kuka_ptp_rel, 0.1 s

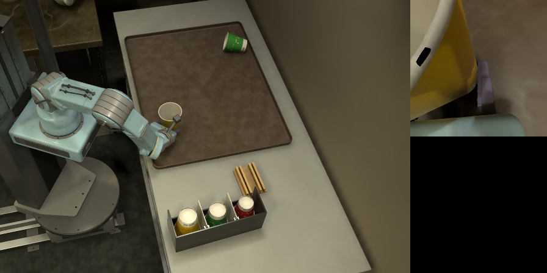R joints 27 54 25 127 78 45 -9, 487 117 844, 20 84 -51, 97 -23 -1, 62. Torso joints 525. Base. Camera 831 -904 2335, -12 56 -82, 96 29 5

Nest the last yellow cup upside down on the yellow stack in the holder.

PTP_REL {A1 0.24, A2 -2.53, A3 0.12, A4 0.27, A5 -2.01, A6 0.71, A7 3.01}
GRIP(62.0)
